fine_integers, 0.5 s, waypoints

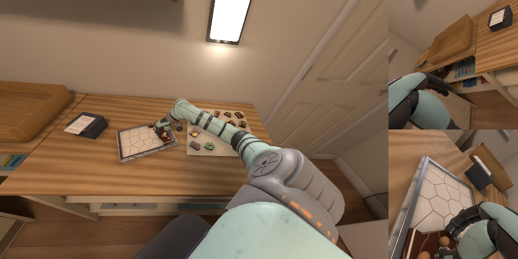R 533 -267 44, 0 0 -100, 72 69 0, 28, tips 13 20 104, 20 58 105, 6 62 105. L 375 417 302, 0 0 -100, -100 0 0, 81, tips 13 10 103, 18 -89 104, 3 -90 105. Base. Head -42 42. Camera 125 -56 578, 46 -50 -73, -67 -74 9
53276,-26656,4438,-12285,-28896,6,2753,1272,1983,10407,1992,5833,10510,581,6159,10505,37508,41702,30218,22192,-22214,-13,8060,1269,1036,10330,1783,-8905,10425,347,-8954,10525,0,0,0,-7373,7266

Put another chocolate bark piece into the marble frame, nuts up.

50822,-29802,8533,-13965,-28138,39,2476,1273,2006,10408,1991,5776,10515,561,5881,10505,37501,41698,30222,22203,-22221,-12,8060,1269,1036,10330,1783,-8905,10425,347,-8954,10525,9,17,5,-7361,7267
